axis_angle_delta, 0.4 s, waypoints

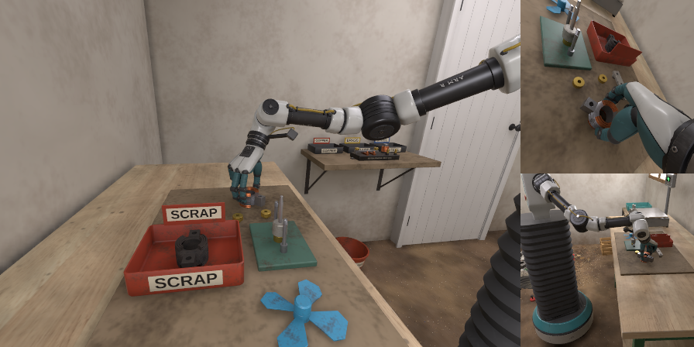R 458 -603 42, 0 0 -100, 91 42 0, 50, tips 15 13 124, 24 78 126, 6 77 125, -10 40 61, -21 40 55. Base. Camera 759 -69 307, -51 -80 -31, -85 53 2

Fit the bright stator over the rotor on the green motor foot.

position: 0.2 0.6 3.9; rotation: 0.00 -0.04 -1.00 5.0; gripper: 3.5; thumb: 0.2 2.7 -0.5; index: -0.1 -1.4 -0.2; middle: 0.0 -1.4 -0.3; ring: 0.0 0.1 -0.5; little: 0.0 0.1 -0.3
base: 0.0 0.0 0.0
